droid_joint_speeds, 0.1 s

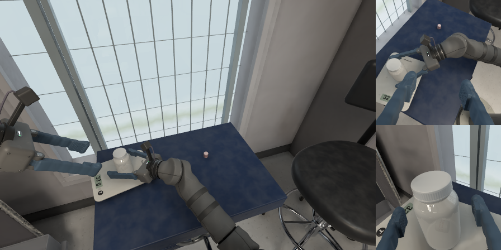R joints 14 0 -21 89 -147 46 -53, 628 64 833, 64 70 -31, 74 -68 0, 104. L joints 44 35 -20 128 123 -121 -144, 456 105 1078, 23 -63 -74, -94 -34 0, 70. Camera 100 -26 1435, 72 -24 -65, -31 -95 0

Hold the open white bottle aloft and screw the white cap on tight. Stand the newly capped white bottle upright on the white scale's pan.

[0.00, 0.00, 0.00, 0.00, 0.00, 0.00, 0.00, 0.16, 0.00, 0.00, 0.00, 0.00, 0.00, 0.00, 0.00, 0.44]
